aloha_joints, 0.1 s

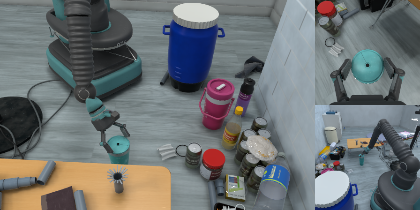R joints 36 60 92 90 28 49, 684 -322 195, 61 13 -78, 21 -98 0, 85. Torso joints 59. Camera 1256 -694 1015, -52 52 -68, 68 73 3
[0.632, 1.039, 1.607, 1.562, 0.485, 0.857, 0.88, 0.059]

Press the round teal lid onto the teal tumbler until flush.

[0.631, 1.026, 1.612, 1.547, 0.483, 0.874, 0.78, 0.059]
